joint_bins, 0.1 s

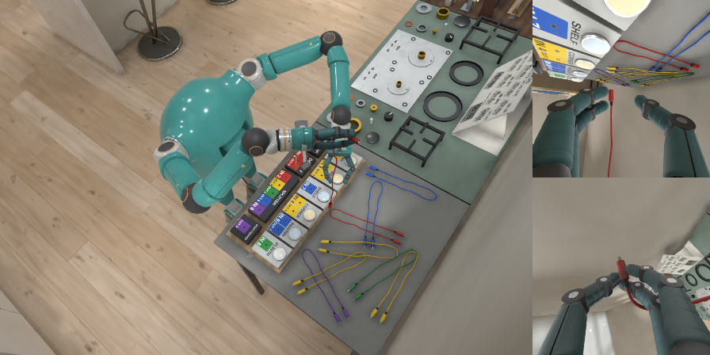R joints 127 50 -45 66 82 -53 -149, 647 -13 623, 75 66 -11, -28 16 -95, 0, tips 0 -9 144, 12 14 146, -12 3 145. L joints 102 78 -89 112 -69 18 73, 557 92 131, 42 -73 -54, 86 50 -1, 35, tips 0 27 146, 12 -26 147, -12 -26 147. Torso joints 441. Base. Camera 919 -520 1475, -38 30 -87, 78 61 -13

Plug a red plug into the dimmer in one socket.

128 128 128 128 128 128 128 0 128 128 128 128 128 128 128 128 128 130 124 126 126 126 127 133 72 128 128 128 128 128 128 128 128 128 128 128 128 128
